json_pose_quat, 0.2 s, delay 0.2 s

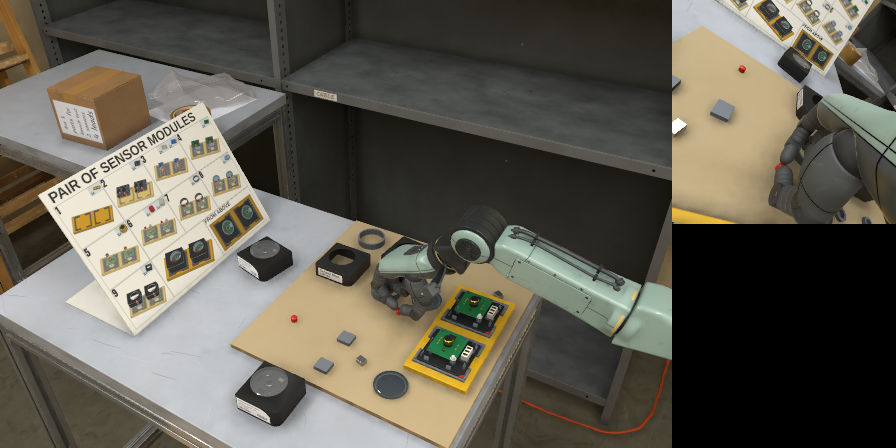R 624 -133 30, 3 -2 -100, 91 -41 4, 0, tips 22 43 128, 25 68 130, 8 53 77, -14 50 69. Base. Camera 416 696 829, 30 -76 -58, -94 -34 -3
{"arm": {"position": [0.624, -0.133, 0.030], "rotation": [0.015, 0.840, 0.543, 0.009], "gripper": 0.000, "thumb": [0.022, 0.043, 0.128], "index": [0.025, 0.068, 0.130], "middle": [0.008, 0.053, 0.077], "ring": [-0.014, 0.050, 0.069]}, "base": [0.000, 0.000, 0.000]}

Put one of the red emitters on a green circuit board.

{"arm": {"position": [0.569, -0.091, 0.063], "rotation": [0.016, 0.828, 0.560, 0.010], "thumb": [0.023, 0.049, 0.126], "index": [0.026, 0.062, 0.128], "middle": [0.008, 0.054, 0.076], "ring": [-0.014, 0.051, 0.068]}}
